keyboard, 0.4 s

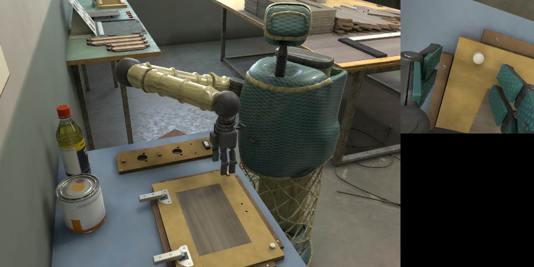R 78 713 952, -1 100 0, 30 0 -95, 71. Base. Camera 778, 0 53 85, 100 0 0

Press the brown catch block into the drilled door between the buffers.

> a30 r6 w77
